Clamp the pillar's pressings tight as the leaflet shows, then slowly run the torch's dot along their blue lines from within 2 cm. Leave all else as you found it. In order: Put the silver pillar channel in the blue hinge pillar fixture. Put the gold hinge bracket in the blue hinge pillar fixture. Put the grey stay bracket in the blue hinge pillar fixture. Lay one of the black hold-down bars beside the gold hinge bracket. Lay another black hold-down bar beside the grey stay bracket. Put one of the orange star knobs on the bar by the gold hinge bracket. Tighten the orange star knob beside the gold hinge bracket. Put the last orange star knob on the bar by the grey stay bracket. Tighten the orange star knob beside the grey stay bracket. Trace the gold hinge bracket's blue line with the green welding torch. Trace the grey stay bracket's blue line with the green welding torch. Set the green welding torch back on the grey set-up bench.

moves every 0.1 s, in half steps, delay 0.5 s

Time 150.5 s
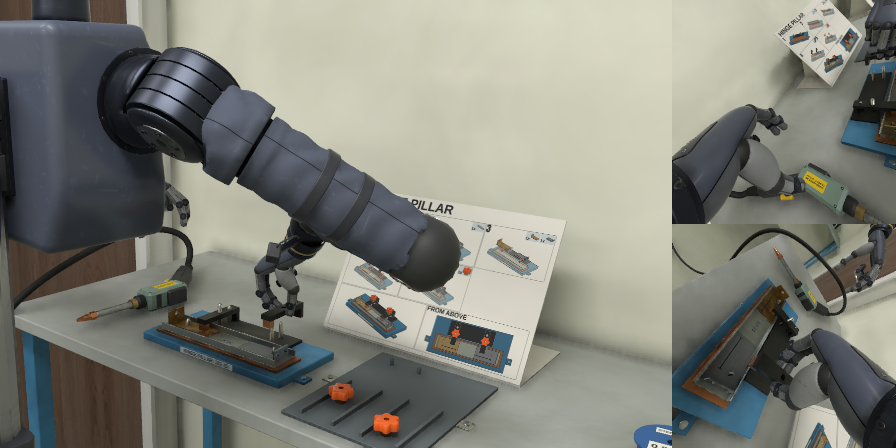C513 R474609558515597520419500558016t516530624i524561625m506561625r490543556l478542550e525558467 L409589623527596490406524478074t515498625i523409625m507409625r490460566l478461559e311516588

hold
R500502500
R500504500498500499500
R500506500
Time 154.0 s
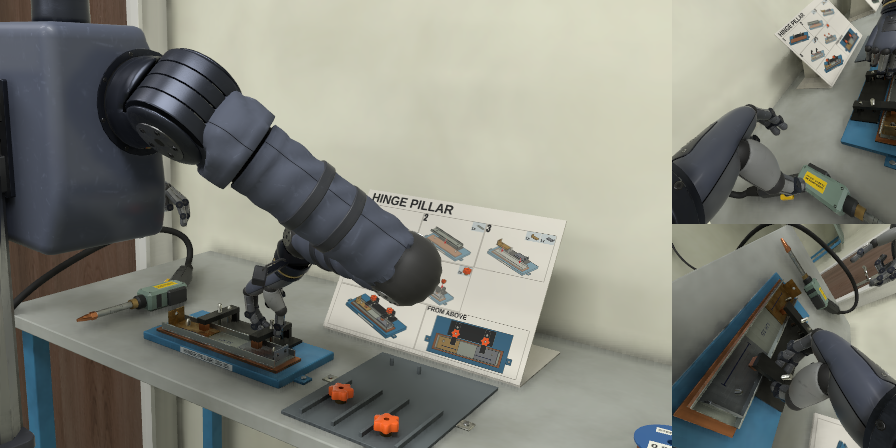C513 R472620559515597518419501559016t515530624i524561625m506561625r490543556l478542550e522563468 L409589622527596490406524478074t515498625i523409625m507409625r490460566l478461559e311516588

Rt500495500i500506500m500506500r500498504l500498503
Rt500497500i500505500m500505500l500499503
Rr500498507l501498506
Rm500502500l501499503
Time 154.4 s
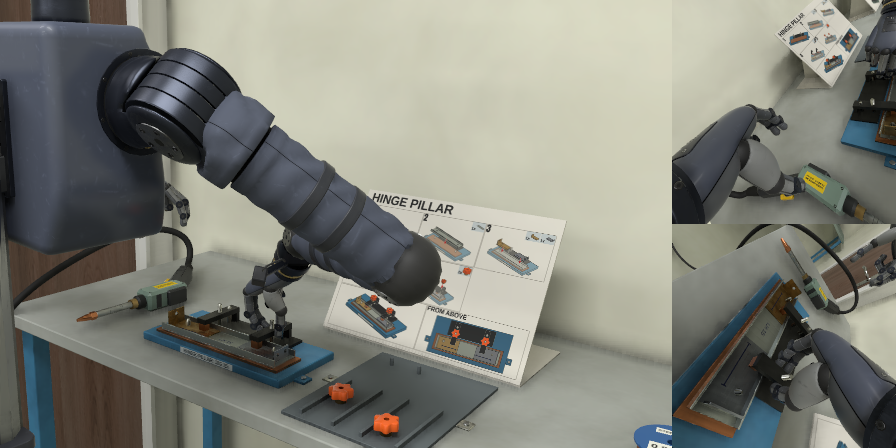C513 R472620559515597518419501559022t515527624i524563625m506564625r490543556l478542550e522563468 L409589622527596491406524478074t515498625i523409625m507409625r490460566l478461559e311516588

Rl500500502
Rr500500502l500500502
Rr500500502
Rr500500502
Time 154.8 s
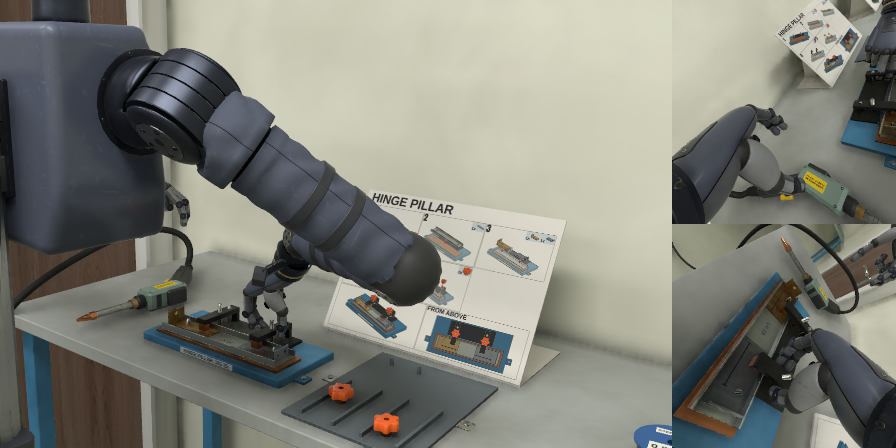C513 R472620559515597518419501559031t515523624i524569625m506569625r490541560l478540554e522563468 L409589622527596491406524478074t515498625i523409625m507409625r490460566l478461559e311516588

R500496500r500500502l500500502
R500486500
R501474498
R501462498
R500454500
R500456500
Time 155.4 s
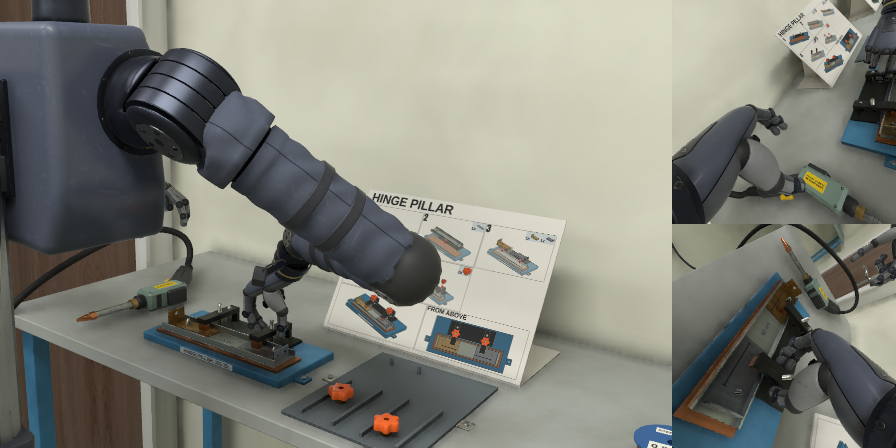C513 R472620559515597518419501559032t515523624i524570625m506571625r490540565l478540558e522563468 L409589622527596491406524478074t515498625i523409625m507409625r490460566l478461559e311516588

R500468500
R500484500
R500494500
hold
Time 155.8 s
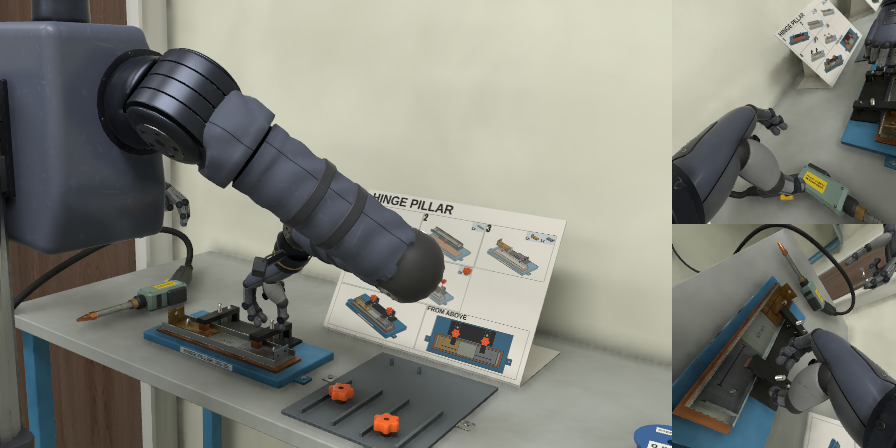C513 R472614559515597518419501559032t515523624i524570625m506571625r490540566l478540559e523561468 L409589622527596491406524478074t515498625i523409625m507409625r490460566l478461559e311516588

hold
hold
Rt500498501i499504501m500498499
Rt500488502i498515502m499485490
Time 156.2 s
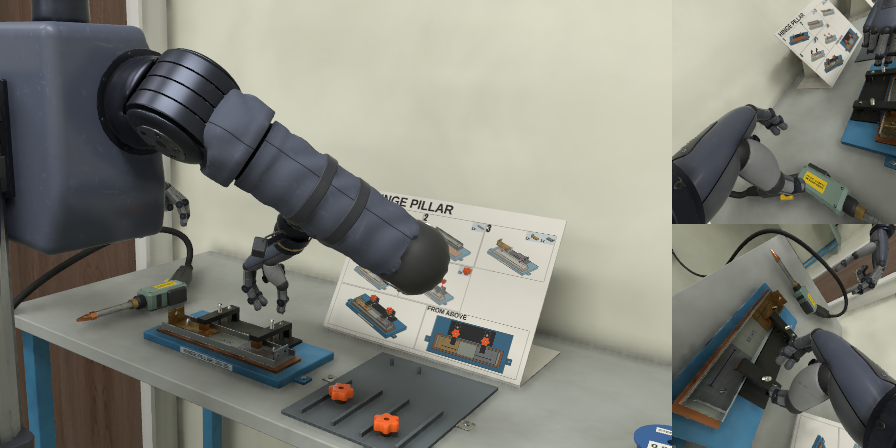C513 R472608559515597518419501559032t515523624i524570625m506571625r490540566l478540559e524560469 L409589622527596490406524478074t515498625i523409625m507409625r490460566l478461559e311516588

Rt500477501i495525501m499474471
Rt501474499i494528498m500478459
Rt500477497i494519497m501489463
Rt500485497i496511497m501497482
Rm501499494
Rm500501497
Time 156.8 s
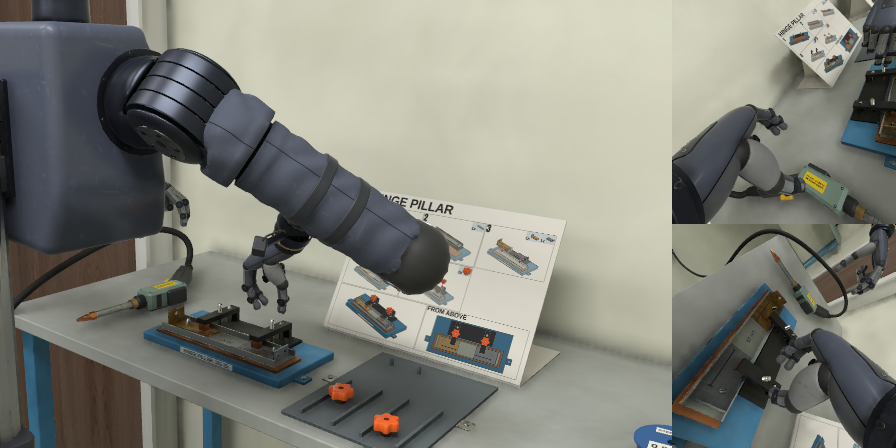C513 R472608559515597518419501559039t515516626i523580627m505560618r490540566l478540559e524560469 L409589622527596491406524478074t515498625i523409625m507409625r490460566l478461559e311516588

Rm500501497
hold
hold
hold
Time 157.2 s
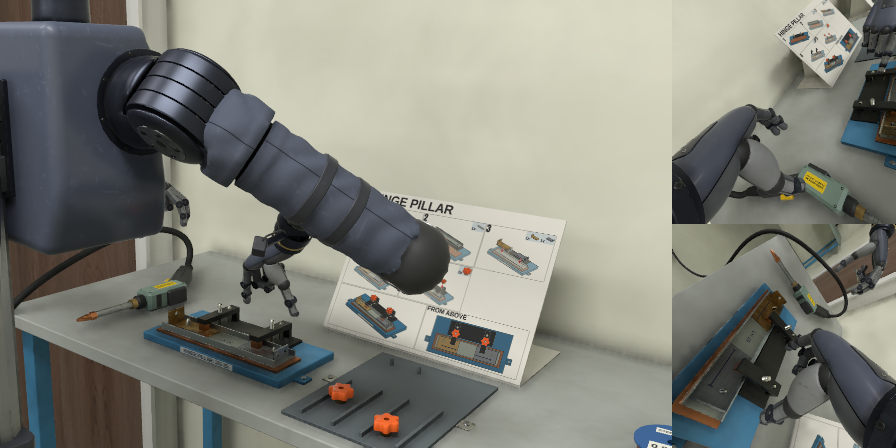C513 R472608559515597518419501559069t515489623i516605624m506543578r490540566l478540559e524560469 L409589622527596491406524478074t515498625i523409625m507409625r490460566l478461559e311516588

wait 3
R498498499
R496498498500498500500
R494496499501494503500e506490501
R492492498502492505500
R491490495504490506500
R488488494506490510500
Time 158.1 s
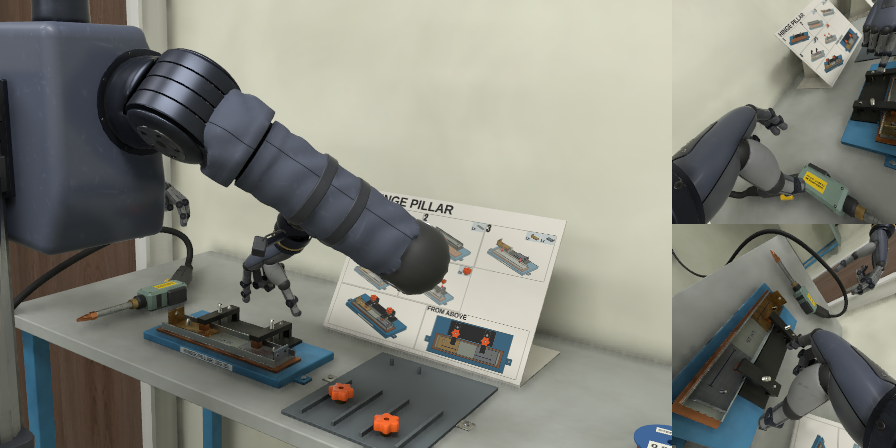C513 R472608559515597518419501559072t515487623i516606624m506544575r490540566l478540559e524560469 L409589622527596491406524478074t515498625i523409625m507409625r490460566l478461559e311516588

R485484494507488513500e508490493
R485482494507486513500e512484495
R484478496509486513500e510484494
R482472495512486515500e509486491
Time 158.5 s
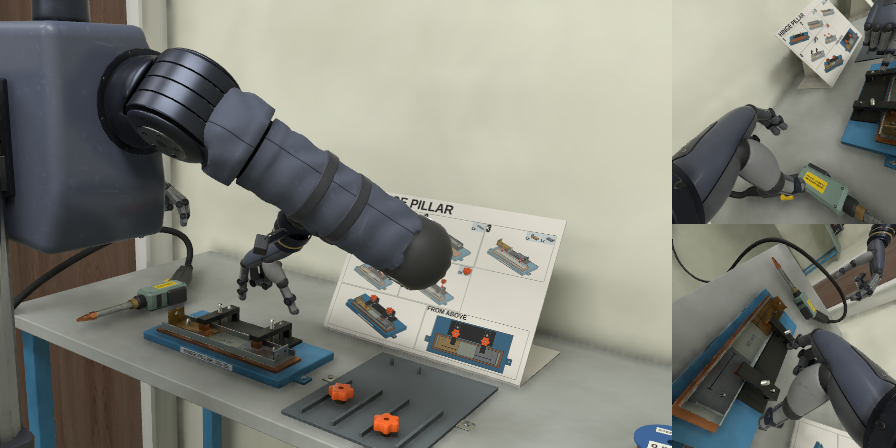C513 R470606558511597520416498554072t515487623i516606624m506544575r490540566l478540559e525558469 L409589623527596491406524478074t515498625i523409625m507409625r490460566l478461559e311516588

R484468496513488518500e510486489
R485464499515488519500e510484489
R487460503518490518500e510482489
R493456505520494519500e510482485
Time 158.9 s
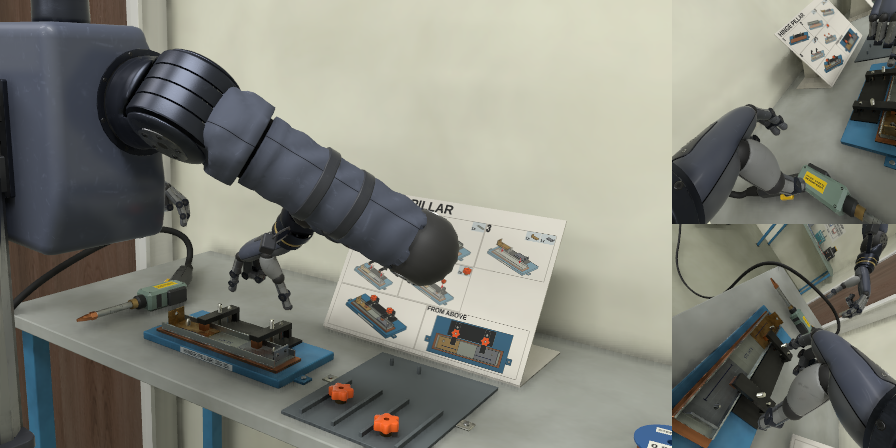C513 R466602557499596526412487546072t515487623i516606624m506544575r490540566l478540559e527555467 L409589622527596491406524478074t515498625i523409625m507409625r490460566l478461559e311516588

R496452507521498520500e511480483
R502448510521500520500e511480483
R510446516524504519500e511480483
R520446519525510517500e510478480
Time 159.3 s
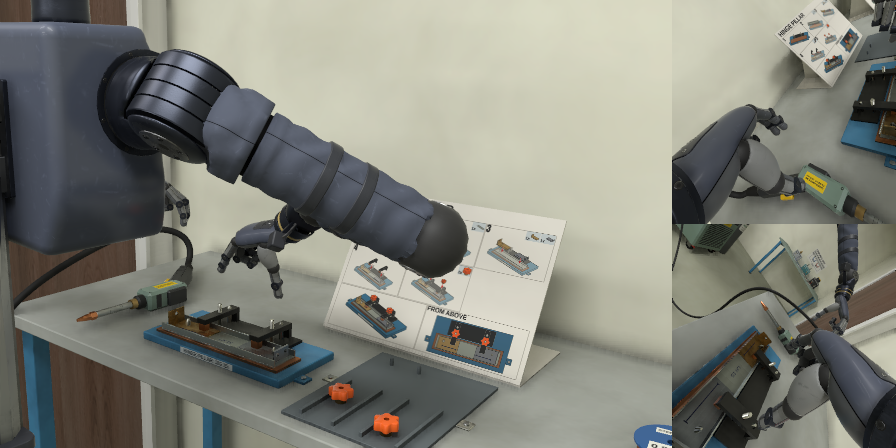C513 R462594558484592537411470535072t515487623i516606624m506544575r490540566l478540559e529552464 L409589622527596491406524478074t515498625i523409625m507409625r490460566l478461559e311516588

R528448521524516515500e510476480
R536450523522520514500e508478480
R545452525520524510500e508478480
R555458524517528506500e507478477
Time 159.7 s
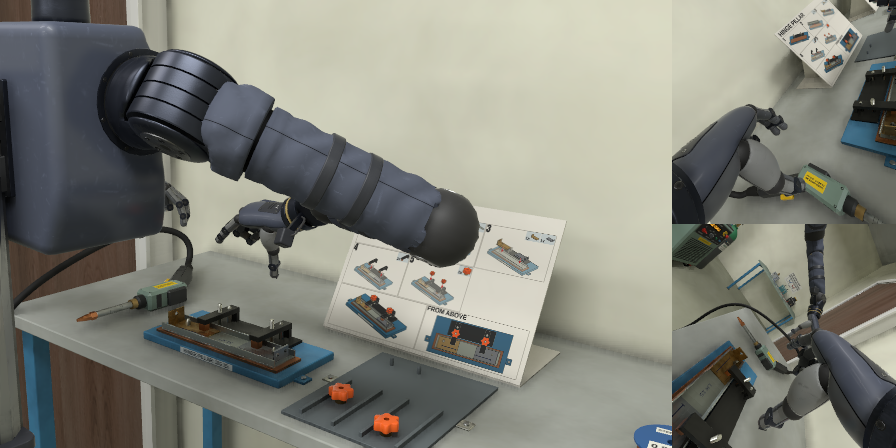C513 R462583561472581551417453529072t515487623i516606624m506544575r490540566l478540559e532547461 L409589622527596490406524478074t515498625i523409625m507409625r490460566l478461559e311516588

R563466521514532503500e506478474
R571474519510534498500e506478476
R579484513505536496500e506476476
R582494506499536493500
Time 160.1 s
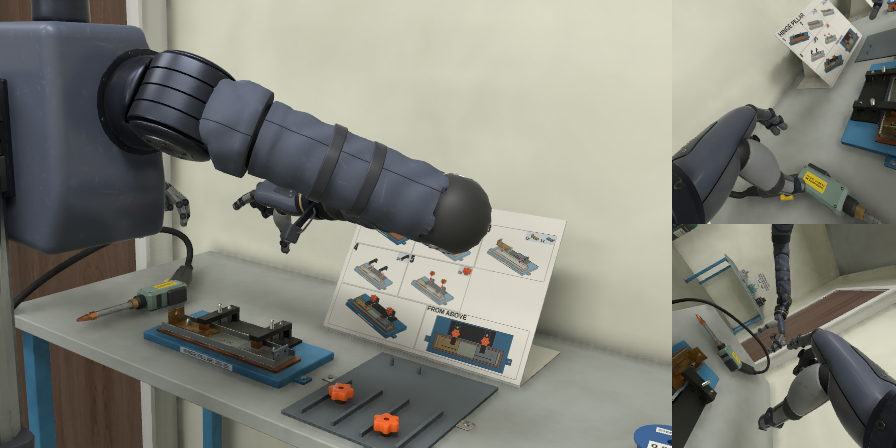C513 R470571566473568568426440531072t515487623i516606624m506544575r490540566l478540559e534542456 L409589622527596491406524478074t515498625i523409625m507409625r490460566l478461559e311516588

R584504498491536491500
R582512488488534489500e502476474
R578520479481532488500e501480471
R572528469475528487500e500480473
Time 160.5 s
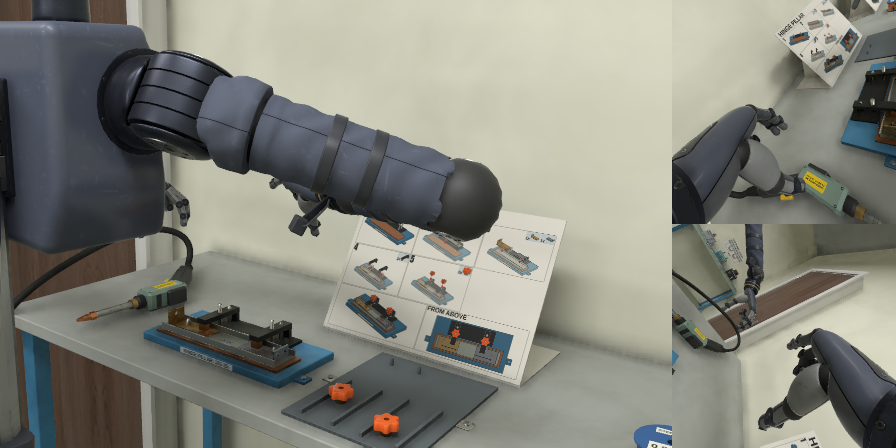C513 R486565571492563577436438544072t515487623i516606624m506544575r490540566l478540559e536536451 L409589622527596490406524478074t515498625i523409625m507409625r490460566l478461559e311516588

R565534461471522487500e499480475
R556538452468516488500e498480472
R545538447467512490500e498480472
R533536440465508493500e497484476
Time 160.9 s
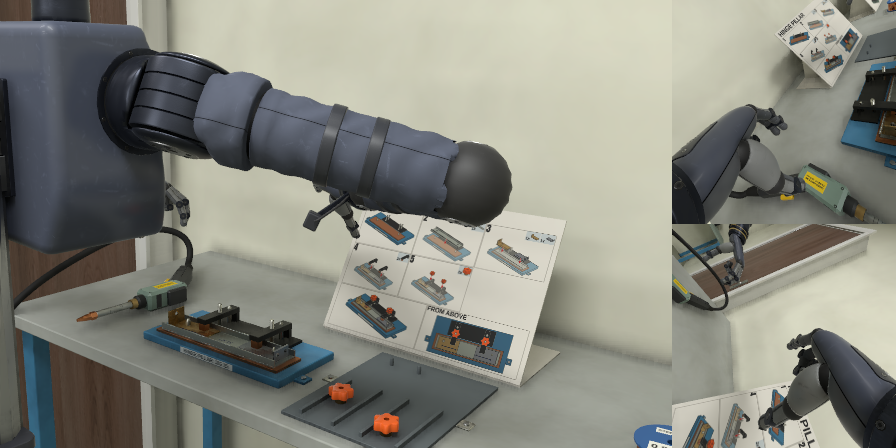C513 R505568568516570570445447565072t515487623i516606624m506544575r490540566l478540559e536531445 L409589622527596491406524478074t515498625i523409625m507409625r490460566l478461559e311516588

R522534435463502497500e497482476
R511530434462496499500e497484476
R502528434463492501500
R493524434467488503500
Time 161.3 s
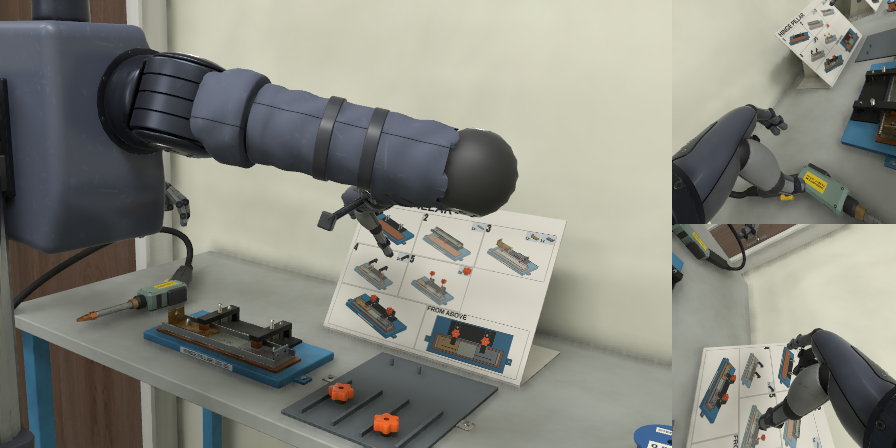C513 R518576558531581549452469582072t515487623i516606624m506544575r490540566l478540559e536527439 L409589622527596491406524478074t515498625i523409625m507409625r490460566l478461559e311516588

R485518436471486508500
R482512439474484511500
R477506443476482512500
R475502449480482512500
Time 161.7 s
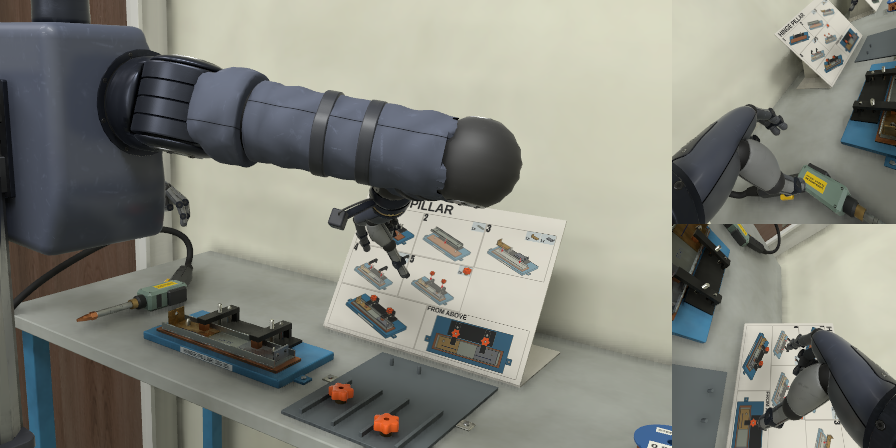C513 R521584542532591526450493586072t515487623i516606624m506544575r490540566l478540559e535524434 L409589622527596491406524478074t515498625i523409625m507409625r490460566l478461559e311516588

R473498452484480514500
R473496457486480515500
R472492463488482514500e497490492
R474490467491484513500e497490489
